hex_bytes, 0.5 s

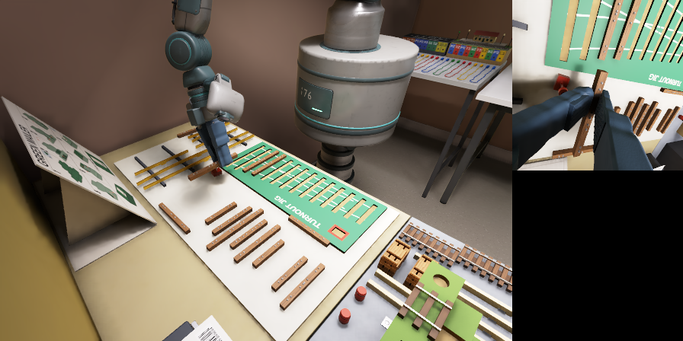R -84 376 541, 24 92 -30, 63 -38 -68, 8. Base. Camera 1126, -1 60 80, 100 2 0

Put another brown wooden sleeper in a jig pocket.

D397737FA82F82F810EF4800800800
